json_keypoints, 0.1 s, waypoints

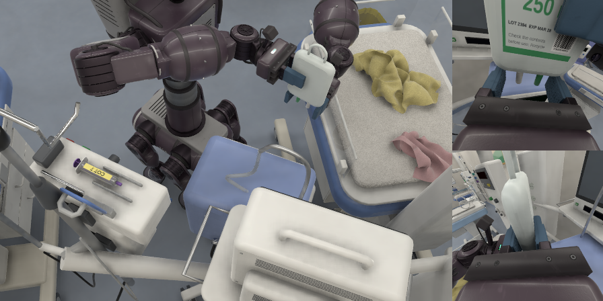R 609 -160 730, 100 1 0, 1 -100 0, 24. L 628 -162 634, -1 -100 0, -100 1 0, 73. Camera 829 -775 1507, -28 39 -88, 80 60 1
{"right": {"points": [488.8, -161.3, 730.5, 608.5, -138.0, 729.9, 609.0, -181.8, 729.9]}, "left": {"points": [628.7, -41.7, 633.9, 581.0, -161.3, 634.4, 674.4, -162.1, 634.5]}}

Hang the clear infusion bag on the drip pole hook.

{"right": {"points": [488.6, -161.4, 729.9, 608.5, -150.1, 729.9, 608.7, -170.1, 729.9]}, "left": {"points": [628.6, -41.0, 634.8, 578.7, -160.6, 634.5, 676.4, -161.4, 634.7]}}
